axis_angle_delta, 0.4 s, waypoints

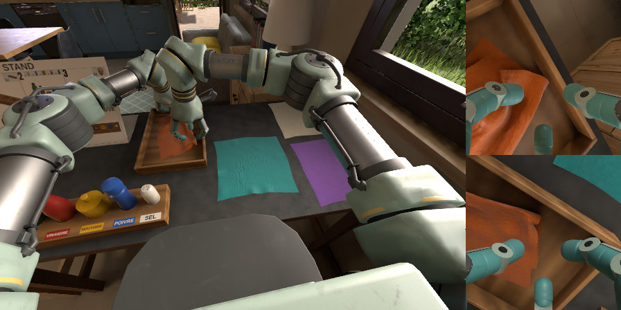R 554 50 98, 15 7 -99, -99 2 -15, 38, tips 0 -28 146, 23 13 146, -23 13 146. L 777 127 74, 54 0 -84, 84 -1 54, 41, tips 0 29 147, 25 -14 147, -25 -14 146. Base. Head -10 48. Camera 105 -13 474, 65 -12 -75, -17 -98 0

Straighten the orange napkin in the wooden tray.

right position: 1.9 2.2 -0.4; rotation: 0.46 -0.89 -0.02 1.0; gripper: 4.1; thumb: 0.0 -0.1 0.0; index: 0.3 0.1 0.1; middle: -0.3 0.1 0.1
left position: 0.1 -0.3 0.0; rotation: -0.86 -0.49 -0.13 0.3; gripper: 4.1; thumb: 0.0 0.0 0.0; index: 0.0 0.0 0.0; middle: 0.0 0.0 0.0
base: 0.0 0.0 0.0
head: -0.1 0.0
